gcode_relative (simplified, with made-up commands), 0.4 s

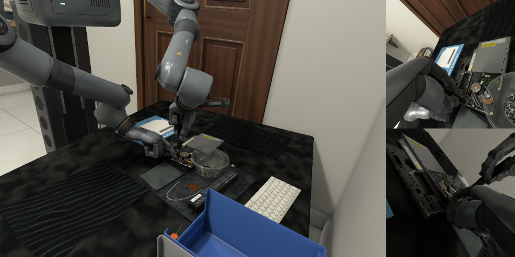R 418 10 510, 30 2 -95, 82 50 27, 0, tips 35 77 94, 30 110 120, 6 40 65, -13 37 60. L 489 50 621, -9 -3 -100, 79 -62 -5, 7, tips 16 -34 123, 24 -57 124, 6 -59 124, -14 -43 56. Base. Camera 883 -468 960, -50 74 -44, 81 59 7

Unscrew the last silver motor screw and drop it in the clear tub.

T2 G91 G1 X-0.1 Y-0.7 Z-1.5 A0.0 B0.0 C0.0 S0.0
